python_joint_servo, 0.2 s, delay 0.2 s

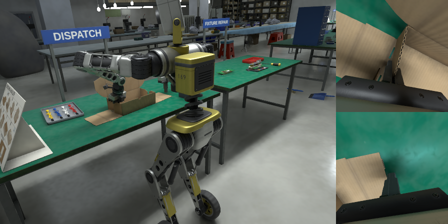R joints 83 51 -103 86 86 -72 33, 481 -305 26, 0 -2 -100, 5 -100 2, 0. L joints 95 30 -124 102 69 -60 98, 464 144 17, 26 8 -96, 28 -96 0, 3. Torso joints 382. Base. Camera -732 777 552, 68 -61 -40, -68 -73 -4
right.servo_j([1.444, 0.896, -1.792, 1.499, 1.493, -1.260, 0.583])
right.gripper.move(0.000)
left.servo_j([1.658, 0.517, -2.162, 1.789, 1.203, -1.040, 1.714])
left.gripper.move(0.003)
torso.move(0.382)
base.move(0.000, 0.000, 0.000)

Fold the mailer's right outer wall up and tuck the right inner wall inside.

right.servo_j([1.425, 0.879, -1.793, 1.477, 1.488, -1.246, 0.581])
left.servo_j([1.632, 0.520, -2.174, 1.775, 1.169, -1.009, 1.726])
left.gripper.move(0.000)
torso.move(0.381)
